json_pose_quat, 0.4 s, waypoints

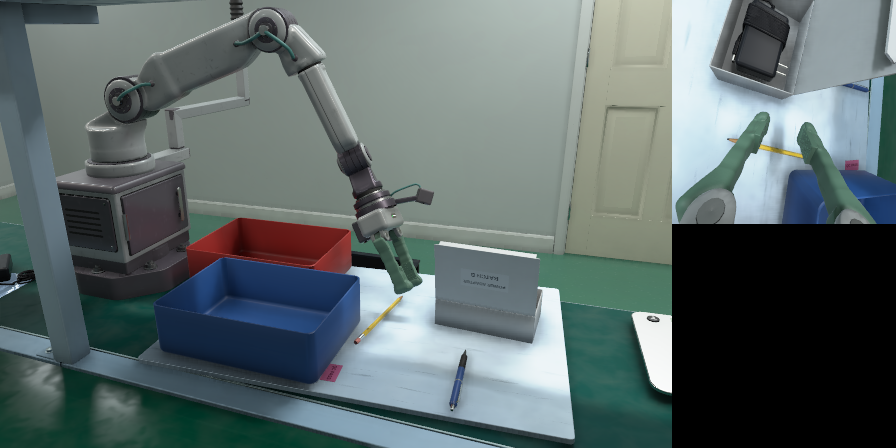R 561 -2 71, 49 -24 -84, -7 -97 24, 36. Camera 768 -794 456, -36 87 -33, 93 37 -3
{"arm": {"position": [0.561, -0.002, 0.071], "rotation": [0.125, 0.959, -0.003, 0.256], "gripper": 0.036}}

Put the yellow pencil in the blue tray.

{"arm": {"position": [0.560, -0.002, 0.072], "rotation": [0.062, 0.945, 0.220, 0.232]}}
